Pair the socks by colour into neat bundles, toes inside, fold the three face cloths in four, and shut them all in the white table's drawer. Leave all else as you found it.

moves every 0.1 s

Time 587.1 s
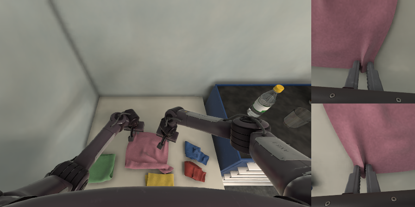C555 R517711332503600508407500538010e568600293 L471710344501600509401500510011e437620264 E500554

R498502500500500500497 L503502498500500500493
R497502500 L503502498
hold
hold
L502501498
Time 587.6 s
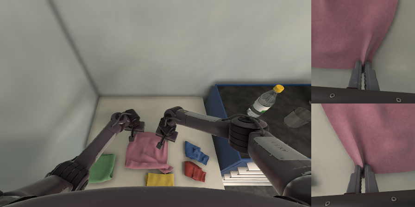C555 R517711332503600508407500538006e567600293 L472710344501600509401500510005e438620264 E500554

R500501499
L502502499
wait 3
R500502499
hold
L501501498
hold
R500501499 L501502499
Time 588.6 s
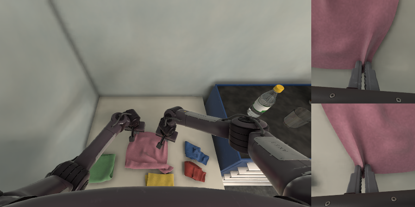C555 R516711332503600508407500538006e567600293 L472711344501600509401500510005e438621264 E500554

hold
hold
hold
hold
R500502499
hold
hold
R500501499
hold
R500502499
hold
hold
hold
R500501499
hold
R500502499
hold
hold
hold
R500501499 L500503499
hold
R500502499 L501502499
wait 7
R500501499
hold
hold
R500502499
hold
